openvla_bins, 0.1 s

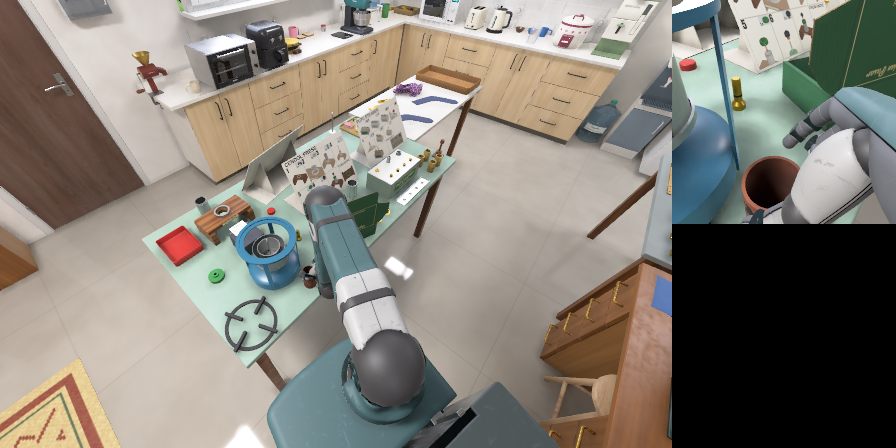R -107 185 1106, -58 34 75, 37 -71 60, 50, tips 15 2 125, 14 90 126, 7 44 66. Base. Camera 1063, 0 -66 -76

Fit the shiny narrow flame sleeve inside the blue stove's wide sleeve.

129 118 119 128 129 127 154 128 128 128 129 127 128 128 128 129 128 128 128
